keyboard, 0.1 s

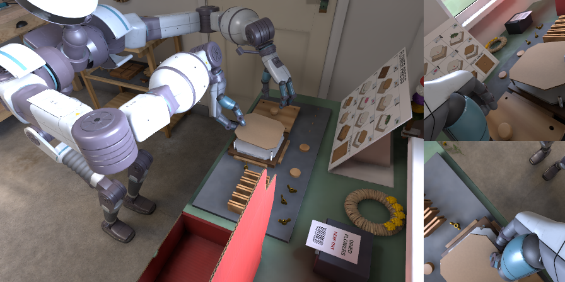R 68 627 788, 83 51 -23, -52 85 1, 0, tips 26 70 145, 30 87 155, 7 84 155. L 196 641 927, -1 100 0, -62 -1 78, 62, tips 21 -17 153, 30 -99 155, 6 -99 154. Base. Camera 740, -5 67 74, 100 7 0

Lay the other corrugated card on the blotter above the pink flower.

R> f6
